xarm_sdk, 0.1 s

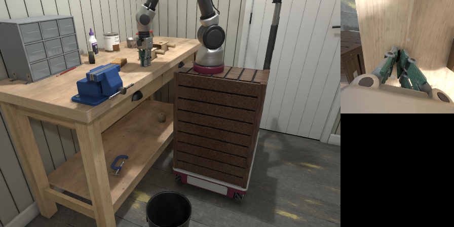R 403 -415 897, 0 0 -100, -17 -98 0, 11. Camera 1577 265 1277, -81 -36 -47, -41 91 0
arm.set_servo_cartesian([403.0, -415.1, 897.5, 180.0, 0.0, -10.0])
arm.set_gripper_position(82)

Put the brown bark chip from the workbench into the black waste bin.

arm.set_servo_cartesian([403.1, -414.6, 893.0, 180.0, 0.1, -10.0])
arm.set_gripper_position(61)
